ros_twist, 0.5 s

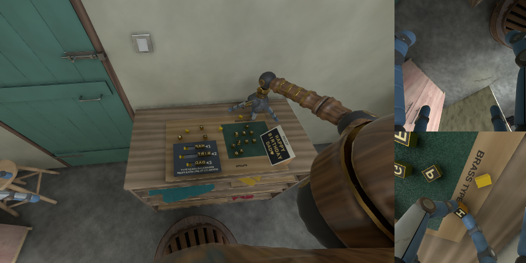R 659 -549 41, 0 -1 -100, 84 -54 1, 19, tips 0 -19 179, 146 0 158, 0 19 180, -146 0 158. L 365 554 300, 0 0 -100, 0 -100 0, 195, tips 0 110 179, 110 0 179, 0 -110 179, -110 0 179. Base. Head -16 55. Camera 103 -20 847, 55 -16 -82, -28 -96 0

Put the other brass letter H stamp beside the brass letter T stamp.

right_twist: {linear: {x: -0.008, y: 0.024, z: 0.054}, angular: {x: 0.00, y: 0.00, z: 0.04}}
right_gripper: {position: 0.003}
right_thumb: {thumb_x: 0.000, thumb_y: 0.008, thumb_z: -0.001}
right_index: {index_x: -0.019, index_y: 0.000, index_z: 0.014}
right_middle: {middle_x: 0.000, middle_y: -0.007, middle_z: 0.000}
right_ring: {ring_x: 0.021, ring_y: 0.000, ring_z: 0.016}
left_twist: {linear: {x: 0.000, y: 0.000, z: 0.000}, angular: {x: 0.00, y: 0.00, z: 0.00}}
left_gripper: {position: 0.195}
left_thumb: {thumb_x: 0.000, thumb_y: 0.000, thumb_z: 0.000}
left_index: {index_x: 0.000, index_y: 0.000, index_z: 0.000}
left_middle: {middle_x: 0.000, middle_y: 0.000, middle_z: 0.000}
left_ring: {ring_x: 0.000, ring_y: 0.000, ring_z: 0.000}
cmd_vel: {linear: {x: 0.000, y: 0.000}, angular: {z: 0.000}}
head: {pan: 0.00, tilt: 0.00}
